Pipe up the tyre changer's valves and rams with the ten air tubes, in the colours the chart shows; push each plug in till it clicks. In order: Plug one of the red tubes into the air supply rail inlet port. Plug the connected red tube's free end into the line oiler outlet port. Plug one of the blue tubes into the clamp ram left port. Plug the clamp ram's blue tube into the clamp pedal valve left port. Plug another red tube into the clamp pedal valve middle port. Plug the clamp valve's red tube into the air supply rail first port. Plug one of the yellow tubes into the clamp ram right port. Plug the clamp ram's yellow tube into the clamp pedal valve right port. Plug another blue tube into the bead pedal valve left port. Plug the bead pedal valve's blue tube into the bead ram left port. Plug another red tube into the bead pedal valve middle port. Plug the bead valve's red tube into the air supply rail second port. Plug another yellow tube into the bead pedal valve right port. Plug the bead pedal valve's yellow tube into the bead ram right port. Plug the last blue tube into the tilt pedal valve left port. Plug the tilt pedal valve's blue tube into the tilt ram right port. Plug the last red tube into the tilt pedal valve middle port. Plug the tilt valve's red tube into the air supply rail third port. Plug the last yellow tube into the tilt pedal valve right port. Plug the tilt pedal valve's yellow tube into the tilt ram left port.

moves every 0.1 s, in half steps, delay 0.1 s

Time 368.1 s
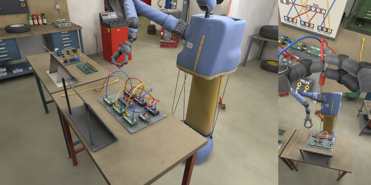C531 R461649590456571445420497560000t500489659i515508661m485510660e477544735

R558584451483488506500t500508495i500492495e459590475
R544586462485490506500i500491495m500495497e463600484
R531590474489492505500i500492495
R517590485493496504500t500506496i500494496m500497498
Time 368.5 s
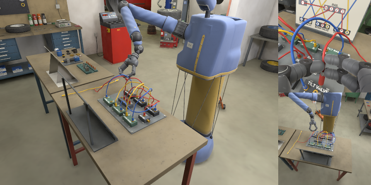C531 R473664579457562435416499554000t500489659i515508661m485510660e468559725

R507574494495498503500t500504498i500495497m500499499e483606523
R503558497494498501500e491600531
R500534500496498501500t500505497m500498499e498572533
R500512500i500494497e501534520
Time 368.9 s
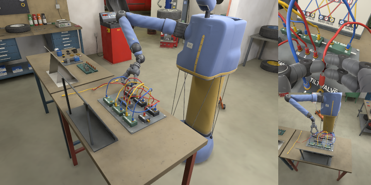C531 R477683576457558431415500552000t500488659i515508661m485510660e464579725

R501500498t500506497m500497499
Rt500506496i500493496m500496498
Rt500507496
Ri500492496
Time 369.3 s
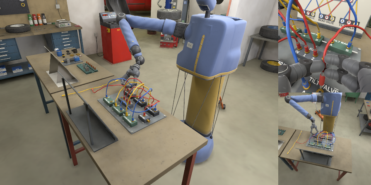C531 R477685576458558430415500552000t500488659i515508661m485510660e464583727

hold
R504498501t500508495i500492495m500495497
R508504508i500491495e503524522
R511508512t500509495m500494497e506534532
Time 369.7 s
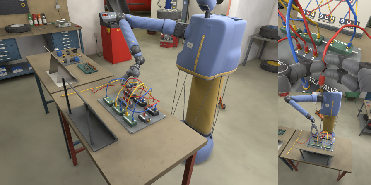C531 R477685576458558430414500552000t500489659i515508661m485510660e464583727

R508508508t500509494e504536524
R504506501t500510494i500490495e501530514
R501504498i500490494m500493496
Rt500511493i500489494
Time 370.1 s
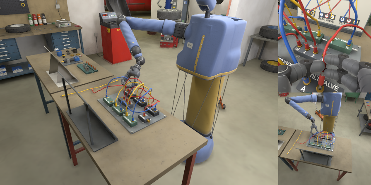C531 R478687578458558430415500552000t500489659i515508661m485509660e464589731

hold
Rt500512492i500489493m500492495
R502500500i500488493
R500504500t500511493i500489494m500493496
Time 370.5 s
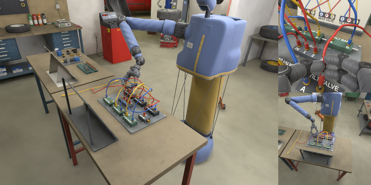C531 R478687578458558430415501552000t500489659i515508661m485509660e464590731

R500508500t500508495i500491495m500495497
R502508500t500506496i500493496m500496498
R502508500t500504497i500495497m500498499
R502510500
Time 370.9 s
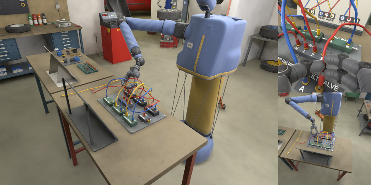C531 R477688578458558430415501552000t500489659i515508661m485509660e464591731

R504512499
R507510504
R513506509
R520502516t500504498
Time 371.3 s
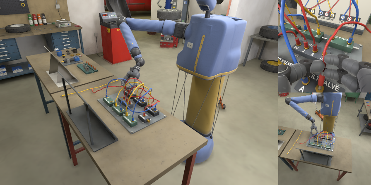C531 R477689578458557430415501552000t500488659i515508661m485510660e464592732

R526500520
R528500522
R525504518t500504498
R517508510i500494497
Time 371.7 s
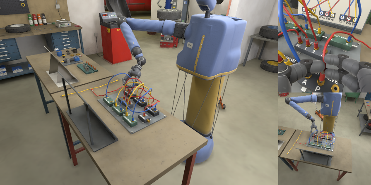C531 R480688581458557430415501552000t500489659i515508661m485511660e465592735

R507508502t500505497m500496498
Ri500493496m500495498
Rt500506497
hold
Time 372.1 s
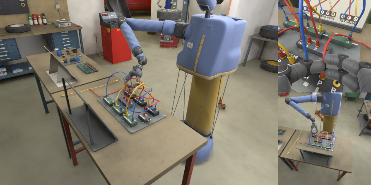C531 R482689583458557430414500552000t500489658i515508661m485511660e466593736

Rt500507496i500492496m500494497
hold
Rt500508496
R504508499i500491495m500493496
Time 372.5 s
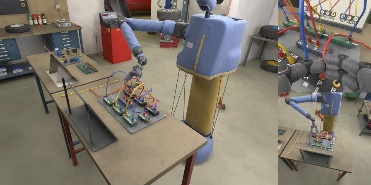C531 R482689583458557430414500552000t500489658i515508661m485511660e466593736

R506514499t500509495e500510502
R505520497m500492496e500512498
R505524497t500508496m500493497
R503524497t500507497i500492496m500494498
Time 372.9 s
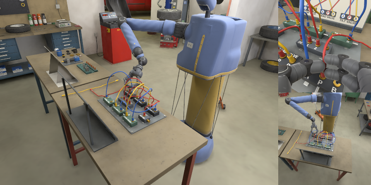C531 R483690583458557430414500552000t500490658i515508661m485511660e465594735

R506524499t500505498i500494497m500496500
R505526497m500496500
R505524497
Rt500505498i500493496m500495500
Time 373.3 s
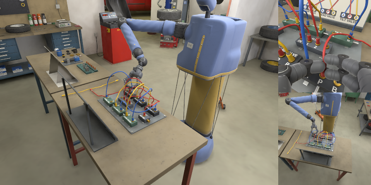C531 R483691583457557430415500552000t500490658i515508661m485511658e465594735

Rt500506498m500494500
Rt500506497i500492496
R505518497i500493496
R505512497t500501499i500499497m500499501
R505508497t500494500i500507498m500504502
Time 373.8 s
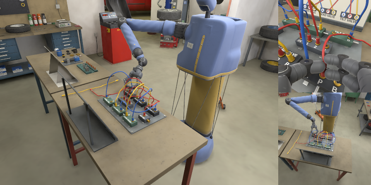C531 R482691583457558430415500552000t500490657i515508661m485511657e465594734

R505506497t500491501i500510499m500507502
R506500500t500490502i500511500m500507503
R508488506i500510502m500506503
R512478514t500498501i500504501m500502501
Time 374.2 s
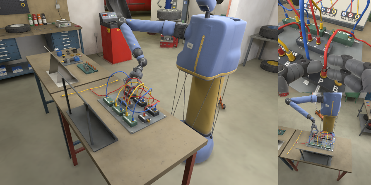C531 R483692583458558430414500552011t500482658i515516659m485517659e465595734

R515472517i500501500
R516466513t500501500i500498500
R516454506
R515454502e509488518
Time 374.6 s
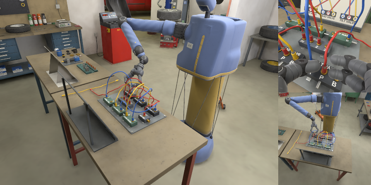C531 R485686586458557430414500552016t500480659i515520660m485519661e467593739

R510470500e504504516
Re502506510
hold
hold
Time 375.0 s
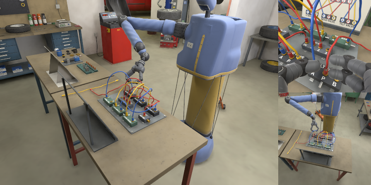C531 R487680586458558430414500552015t500480659i515518660m485519661e467591740

hold
hold
R506496499
hold
hold
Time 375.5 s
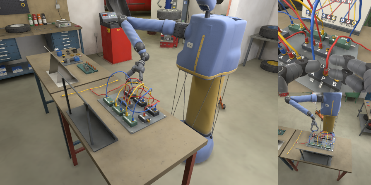C531 R487680586458557430414500552015t500480659i515518660m485519661e467590739

hold
R502478493505502495500e499476488
R499458488511504487500e493446465
R497450486515506484500e490438453
R495438487516510480500e496422450
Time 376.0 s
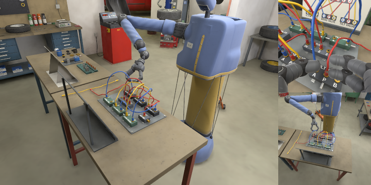C531 R487676585460561432415502552015t500480659i515518660m485519661e466585735

R495426487514516474500e501404448
R493416487514520472500
R495402489510528467500
R496386493502542460500e523404478
